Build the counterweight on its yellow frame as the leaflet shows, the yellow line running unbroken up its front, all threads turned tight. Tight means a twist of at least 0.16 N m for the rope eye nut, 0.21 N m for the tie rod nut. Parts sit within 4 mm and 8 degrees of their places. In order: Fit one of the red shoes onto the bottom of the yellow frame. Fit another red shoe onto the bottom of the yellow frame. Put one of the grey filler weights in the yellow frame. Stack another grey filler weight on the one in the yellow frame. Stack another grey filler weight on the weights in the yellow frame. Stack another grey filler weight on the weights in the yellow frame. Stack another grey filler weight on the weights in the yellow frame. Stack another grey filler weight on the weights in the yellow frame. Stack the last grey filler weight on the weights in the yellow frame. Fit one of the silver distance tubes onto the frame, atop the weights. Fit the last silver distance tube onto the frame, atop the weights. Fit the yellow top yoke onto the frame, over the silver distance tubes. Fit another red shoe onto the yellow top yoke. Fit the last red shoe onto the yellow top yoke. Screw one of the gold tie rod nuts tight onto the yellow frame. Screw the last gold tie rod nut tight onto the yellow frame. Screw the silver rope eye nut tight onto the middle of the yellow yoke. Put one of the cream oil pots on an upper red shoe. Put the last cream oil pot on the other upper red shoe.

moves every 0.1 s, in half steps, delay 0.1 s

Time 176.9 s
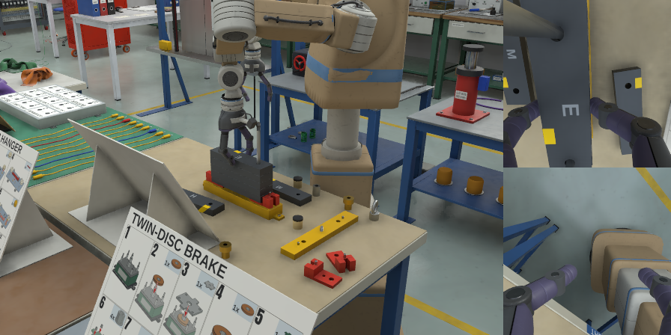C524 R497642730500600500600500494064t500481646i500562647e524544768 L485645588502600500430501429043t500508646i500448647e490543545

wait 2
Lt500504498i500486500
Lt500511498i500481499
Lt500509497i500478497
L504504499498500500500t500513499i500488498
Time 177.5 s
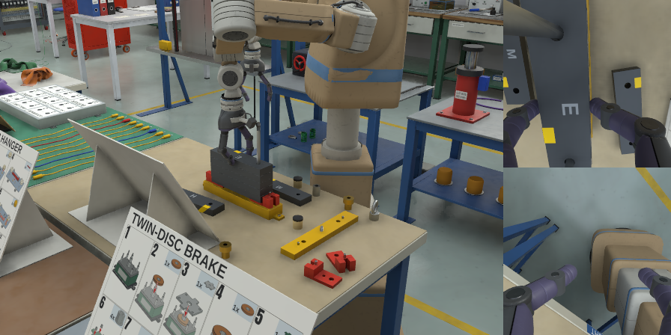C524 R497642730500600500600500494064t500481646i500562647e524544768 L485644589502600500430502429062t500514644i500436647e491542545

Lt500505501i500502500
Lt500501502i500508501
Lt500497502i500508501
hold
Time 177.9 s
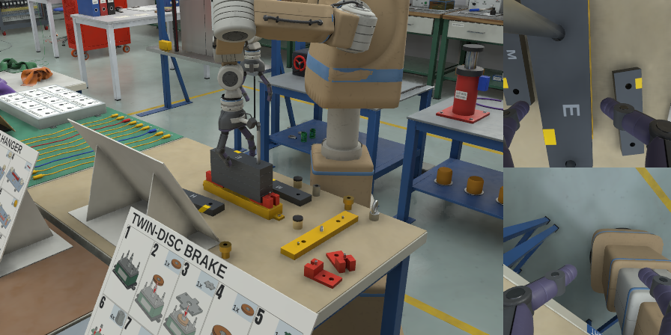C524 R497642730500600500600500494064t500481646i500562647e524544768 L485645589502600499430501429070t500521645i500434646e490543546

hold
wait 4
L503498497
L503498495
hold
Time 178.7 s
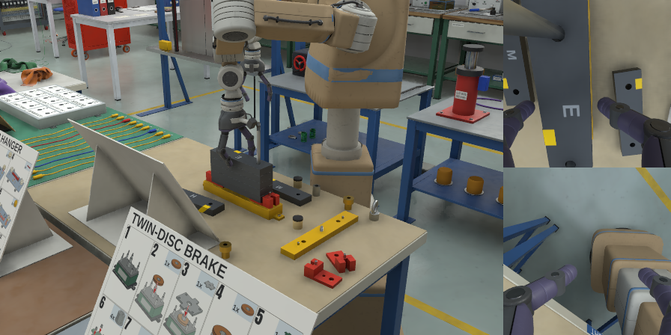C524 R497642730500600500600500494064t500481646i500562647e524544768 L486645588502600499430501429065t500519646i500437647e490543545

hold
hold
L502480498
L504462501
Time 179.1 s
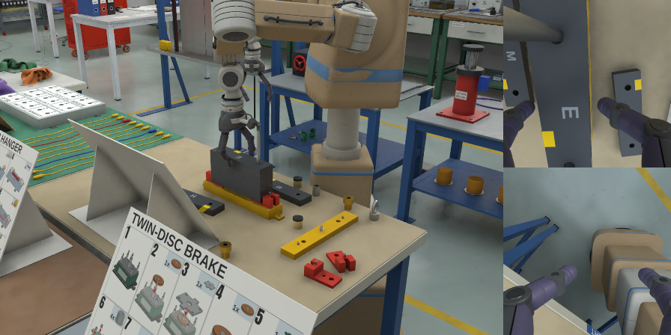C524 R497642730500600500600500494064t500481646i500562647e524544768 L486644588502600499430501429065t500519646i500437647e491542545

L507458504
L517466508
L538470523
L563474538
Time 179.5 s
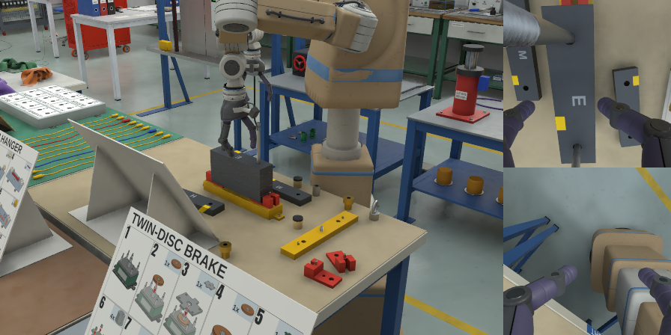C524 R497642730500600500600500494064t500481646i500562647e524544768 L490636591502600500430501429065t500519646i500437647e491537546

L582492546500502502500
L589514544
L583544534502502500500
L571568523502502500500
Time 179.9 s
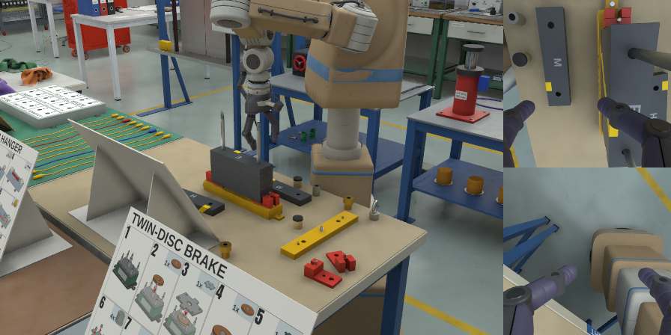C524 R498642730500600500600500494064t500481646i500562647e524544768 L507639600500600499429500430065t500519646i500437647e487541560

L551582511e484580554
L534584503
L519572498
L509556496502502502500
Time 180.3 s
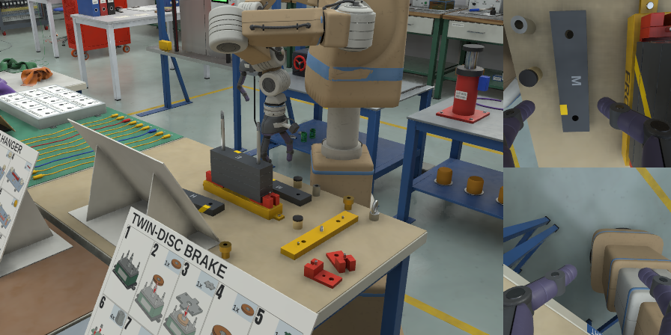C524 R497642730500600500600500494064t500481646i500562647e523544767 L514656602501600499429500430065t500519646i500437647e485557568

L505528497
L502508498
hold
hold
L502522498
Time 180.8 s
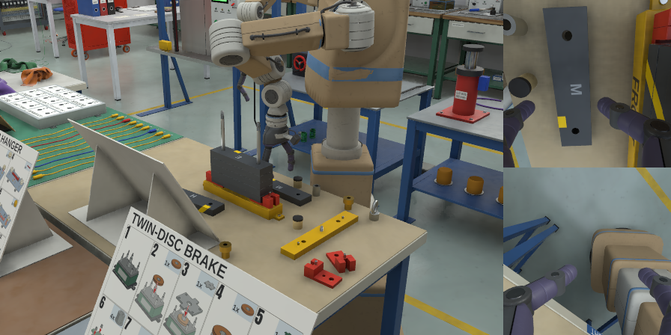C524 R497642730500600500600500494064t500481646i500562647e523544768 L514660601500600500428500431065t500519646i500437647e486561568

L502544498500498500500
L502550498
L500544498e511550480
L503536497e511544478
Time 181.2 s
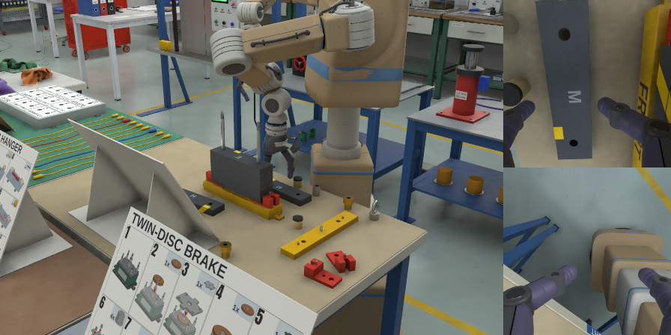C524 R497642730500600500600500494064t500481646i500562647e523544767 L514669602500600500429500430065t500519646i500437647e487570566

L503526497
L502514498
hold
hold
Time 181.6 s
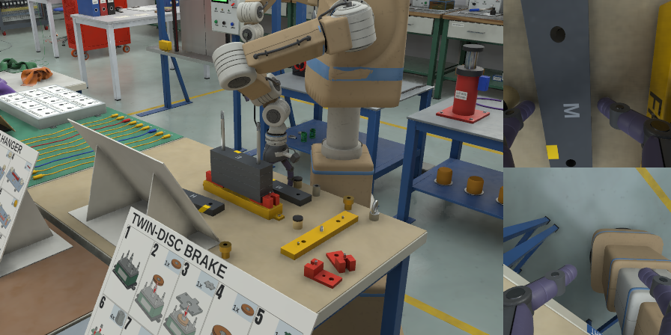C524 R497642730500600500600500494064t500481646i500562647e523544767 L514674601500600500429500430065t500519646i500437647e489574565

hold
Lt500496500i500505500
hold
Lt500496500i500505500
Lt500496500i500505500
